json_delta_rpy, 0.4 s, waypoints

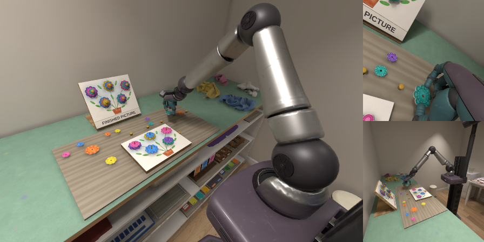R 674 -2 73, 0 0 -100, 100 3 0, 20, tips 17 22 107, 17 70 108, 6 44 67, -10 41 61, -21 41 55. Base. Camera -3 366 542, 69 -47 -56, -51 -86 9

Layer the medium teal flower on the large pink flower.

{"arm": {"position": {"x": -77.4, "y": 48.7, "z": 8.1}, "rotation": {"roll": 0.1, "pitch": 0.4, "yaw": -8.3}, "grip": 0.05, "thumb": {"thumb_x": -0.2, "thumb_y": 2.4, "thumb_z": -1.3}, "index": {"index_x": 0.8, "index_y": -4.7, "index_z": -1.8}, "middle": {"middle_x": 0.0, "middle_y": 0.0, "middle_z": -0.1}, "ring": {"ring_x": -0.1, "ring_y": -0.3, "ring_z": 0.0}, "little": {"little_x": 0.4, "little_y": 0.0, "little_z": 0.0}}, "base": {"forward": -0.1, "left": -0.2, "turn_left": 0.0}}
